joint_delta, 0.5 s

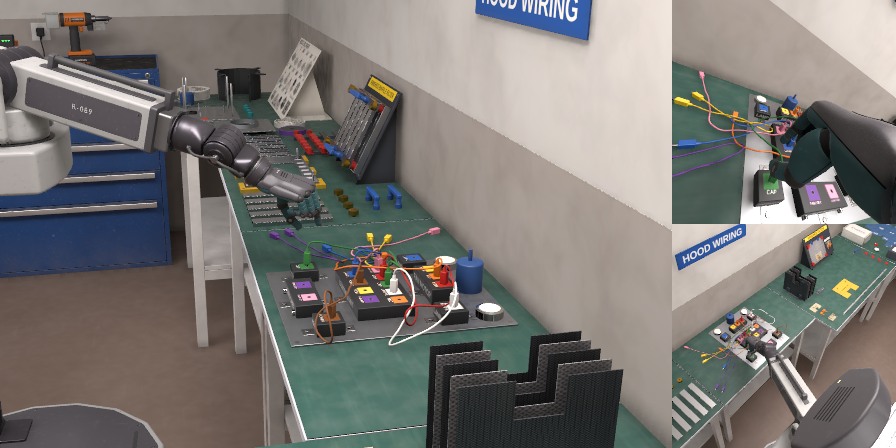R joints 24 76 11 23 -27 -15, 646 -204 119, 29 9 -95, 90 -37 23, 12, tips 15 25 122, 15 69 123, 6 36 87, -9 32 78, -19 32 70. Torso joints 698. Base. Camera 452 -1829 678, 14 93 -33, 99 -15 0

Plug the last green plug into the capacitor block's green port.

R493495498465519547499t504502500i500504500m500500501r501500499l501500500 B500500500
